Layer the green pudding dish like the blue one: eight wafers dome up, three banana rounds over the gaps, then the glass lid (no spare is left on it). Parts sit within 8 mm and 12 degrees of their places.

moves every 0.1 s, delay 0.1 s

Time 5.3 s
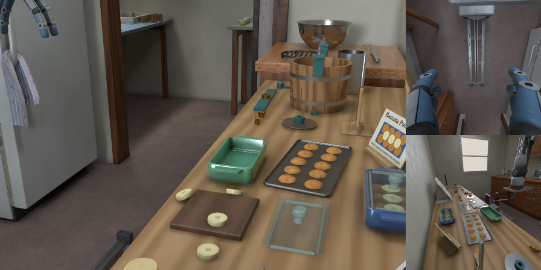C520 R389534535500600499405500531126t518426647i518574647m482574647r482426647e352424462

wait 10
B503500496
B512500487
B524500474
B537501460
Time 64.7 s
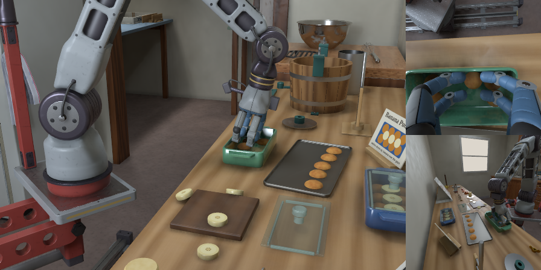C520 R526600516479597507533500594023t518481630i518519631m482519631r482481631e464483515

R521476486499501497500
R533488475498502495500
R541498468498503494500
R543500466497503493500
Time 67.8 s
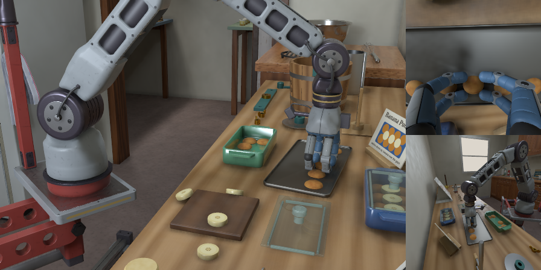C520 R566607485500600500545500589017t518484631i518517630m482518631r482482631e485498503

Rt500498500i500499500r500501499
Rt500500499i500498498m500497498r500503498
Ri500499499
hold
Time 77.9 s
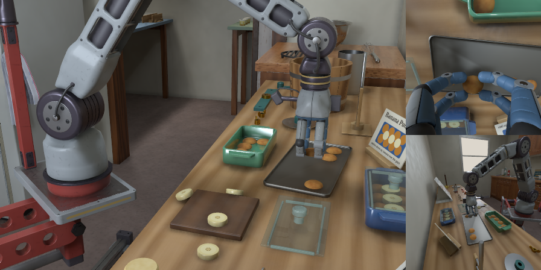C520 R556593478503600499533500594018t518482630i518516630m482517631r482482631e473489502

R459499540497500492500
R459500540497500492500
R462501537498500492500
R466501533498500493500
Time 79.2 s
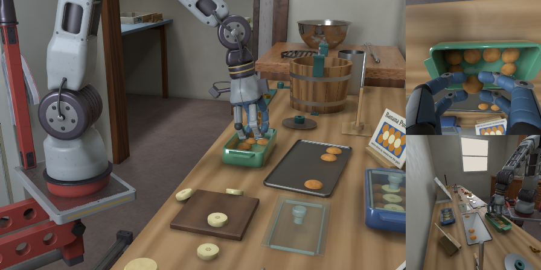C520 R530594503521597492534500594018t518482630i518516630m482517631r482482631e442476515

R502523499
R501520499
R501517499
R501513499
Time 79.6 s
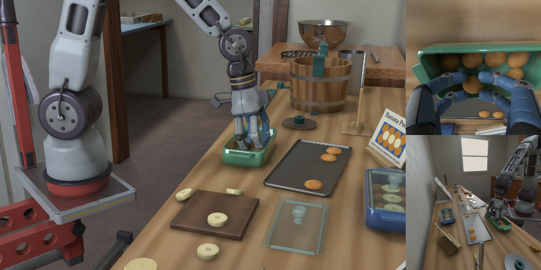C520 R531601503521597493534500594018t518482630i518516630m482517631r482482631e447477515

R501508500
hold
hold
hold
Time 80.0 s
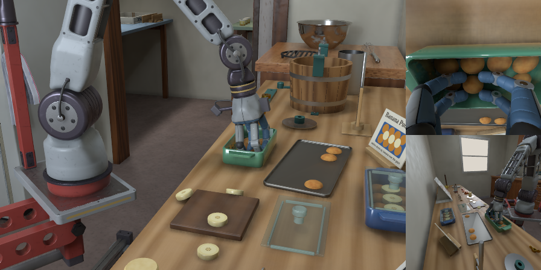C520 R531605503521597492534500594018t518482630i518516630m482517631r482482631e450478514

Rm500499499r500502499
Ri500499500m500499500r500501500
Rt500499500i500501500m500501500r500499500
hold
Rt500498500i500502500m500502500r500498500
hold
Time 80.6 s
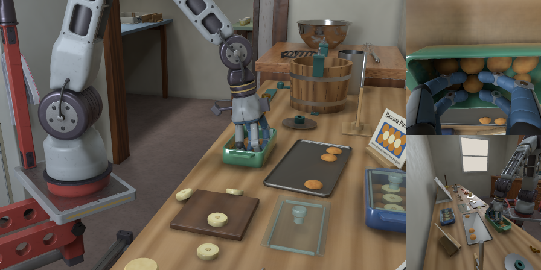C520 R531605503521597492533500594019t518481630i518516630m482517631r482482631e450478514

hold
hold
R500491500t500501500
R499482501
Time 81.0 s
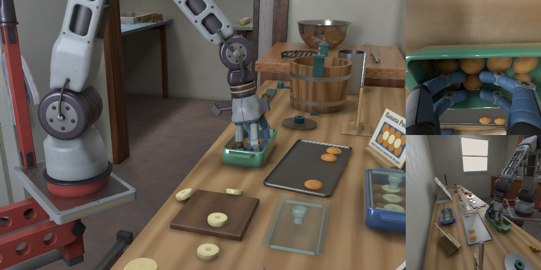C520 R531605503521597493534500594022t518480630i518518630m482519631r482480631e450478514

R498472501i500501500
R502469502
R519476502501501503500i500501500
R539488504502503506500t500500501i500501500
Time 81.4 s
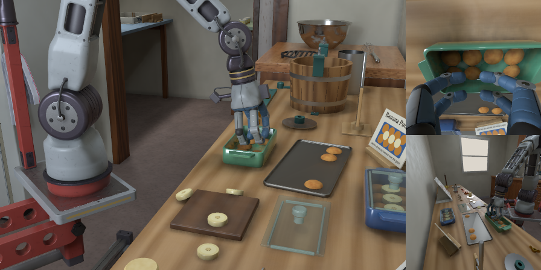C520 R531595503521597492534500594022t518481630i518518630m482519631r482480631e443476515

R552498504503504507500
R555500504503505507500
R555502504503505506500
R555502505503504506500
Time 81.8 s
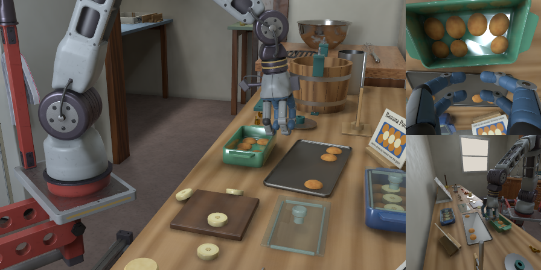C520 R549592505512599495538500592022t518481631i518519630m482519631r482480631e460482514

R554501504503504506500
R552503504503504506500
R542508503502503505500
R530513502502502503500
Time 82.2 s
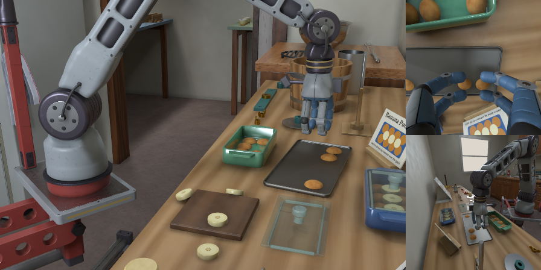C520 R570593506503600499544500590022t518481631i518519630m482519631r482480631e481494513

R516517501
R506517500500501500500
R501511500
hold
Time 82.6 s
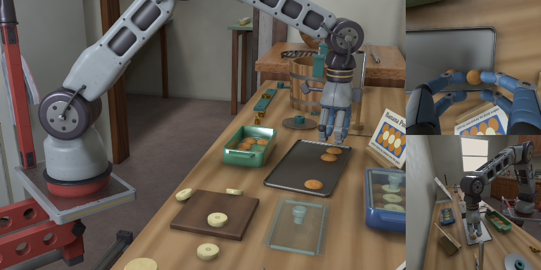C520 R579599507500600500546500589022t518481631i518519630m482519631r482480631e491502513

hold
hold
R500500500
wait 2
R500508501500501500500t500498500i500502500m500503500r500498500
R501515501500502500500
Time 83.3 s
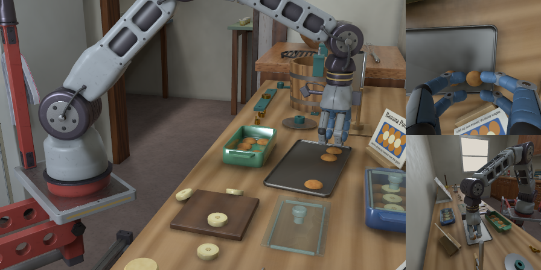C520 R579600507500600500546500589022t518481631i518519630m482519631r482480631e491502513

R501518501t500498500m500502500
R500514500
R500508500
R500503500
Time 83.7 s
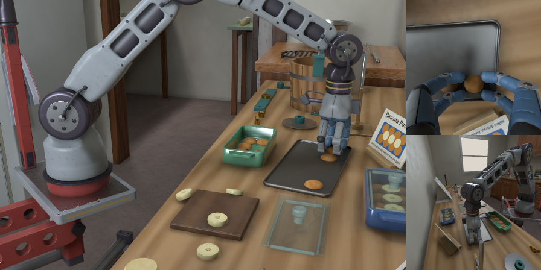C520 R579606507500600500547500588026t518479631i518521631m482521631r482479631e493504513

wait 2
Rt500503500i500498500m500498500r500502500
Rt500506500i500495500m500495500r500505500
hold
Ri500495500m500495500r500505500
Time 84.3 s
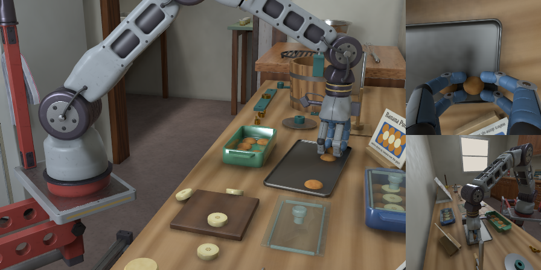C520 R579607507500600500547500588020t518483631i518518630m482519631r482481631e493504513

Rt500497500i500495500m500499500r500505500
Rt500498499i500499499r500501499
Rt500500499i500498498m500497498r500503498
Ri500498498
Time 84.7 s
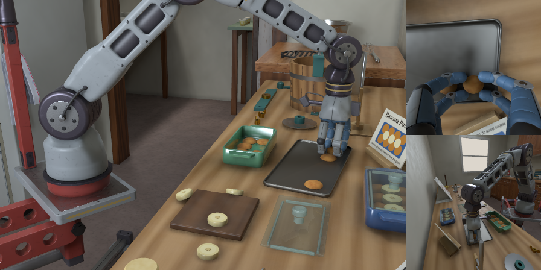C520 R579607507500600500547500588018t518482630i518516631m482518631r482483631e493504513

Rt500501500i500498499
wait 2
R500494500
R500487500
R500476500
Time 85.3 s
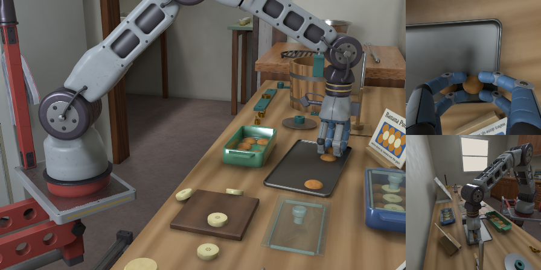C520 R579606507500600500547501588018t519482630i518516630m482517630r482483631e493504513

R498470501
R483469502499498498500
R466475504498497495500
R451485506498495493500
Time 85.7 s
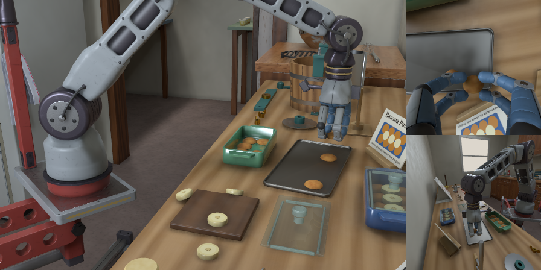C520 R577596508501600499547500588018t519482630i518516630m482517630r482483631e488499513

R444494507497494493500
R440499507496494493500
R440500507496494493500
R444500506497495493500
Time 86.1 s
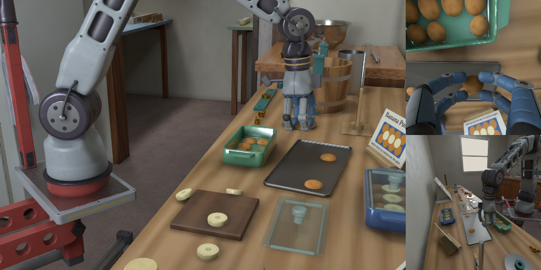C520 R556592510511599496540500592018t519482630i518516630m482517630r482483631e466484516

R450501506498495494500
R465504504498496496500
R479507503499498498500
R492506501
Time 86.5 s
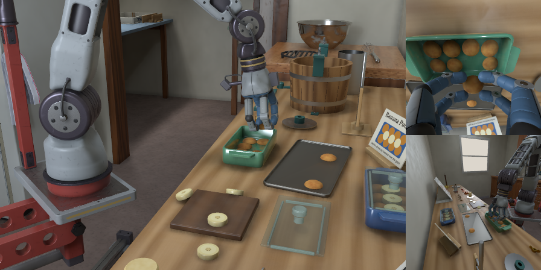C520 R536592512521598493534500594018t519482630i518516630m482517630r482483631e446477517

R497502500500500500500
hold
hold
hold
R501510500
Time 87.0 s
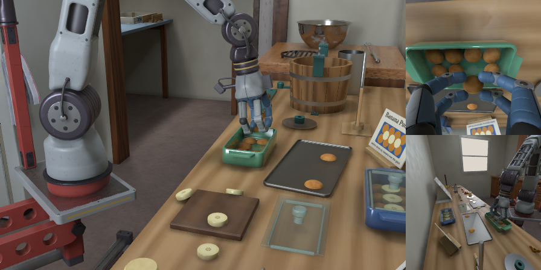C520 R534594513521597493533500594018t519482630i518516630m482517630r482483631e444476518

R501519500
R501523500
R501520499
R501517499
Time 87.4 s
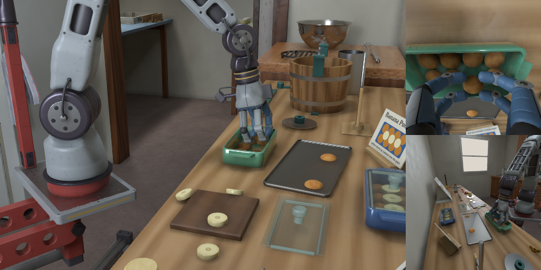C520 R534600513521597493533500594018t519482630i518516630m482517630r482483631e448477518

R501513499
R501507500
hold
hold
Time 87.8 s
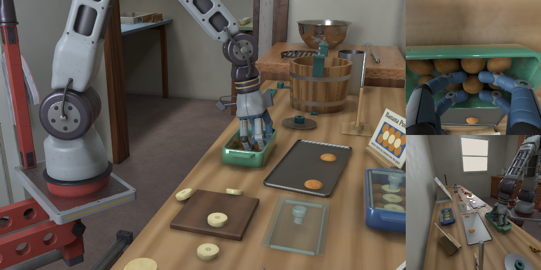C520 R535605512521597493533500594018t519482630i518516630m482517630r482483631e453479517

hold
Rm500498499
Rt500500499i500499500m500499500r500501499
Rt500499500i500502500m500501500r500499500
Rt500498500i500503500m500502500r500498500
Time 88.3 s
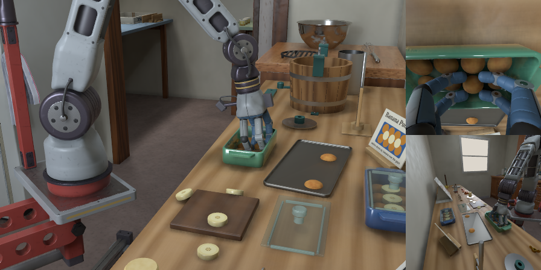C520 R535605512521597493533500594018t519482630i518516630m482517631r482483631e453479517

Ri500503500
Rm500502500
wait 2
R499493500
R499485500500500501500
